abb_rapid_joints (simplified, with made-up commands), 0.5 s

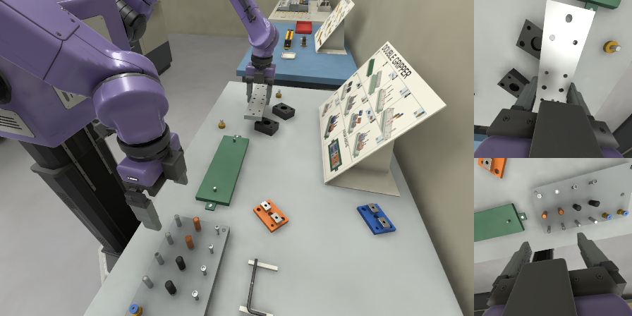R joints 159 14 13 124 -15 -48 42, 415 -206 140, 0 0 -100, 0 -100 0, 94. L joints 144 25 4 106 -22 -49 -59, 484 320 83, -1 0 -100, -100 -4 1, 58. Torso joints 773. Base. Camera 606 -409 471, -20 71 -68, 96 27 0
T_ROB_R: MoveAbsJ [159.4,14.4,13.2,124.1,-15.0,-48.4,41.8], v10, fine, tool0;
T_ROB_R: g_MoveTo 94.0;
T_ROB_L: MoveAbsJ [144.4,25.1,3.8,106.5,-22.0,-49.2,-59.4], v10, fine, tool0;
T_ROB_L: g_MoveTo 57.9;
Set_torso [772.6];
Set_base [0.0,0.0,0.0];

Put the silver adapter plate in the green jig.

T_ROB_R: MoveAbsJ [159.4,14.4,13.1,124.3,-15.1,-48.1,41.8], v10, fine, tool0;
T_ROB_L: MoveAbsJ [139.1,9.8,17.5,101.4,-13.5,-51.2,-46.7], v300, fine, tool0;
T_ROB_L: g_MoveTo 47.9;
Set_torso [773.6];
